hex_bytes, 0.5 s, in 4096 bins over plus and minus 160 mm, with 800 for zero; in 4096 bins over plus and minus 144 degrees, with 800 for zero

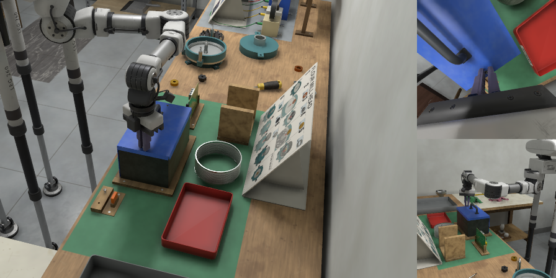R -127 811 933, 1 100 0, 77 -1 -64, 8. Base. Camera 967, 4 64 77, 100 -7 0

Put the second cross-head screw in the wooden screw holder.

806806800800800862CAA800800800
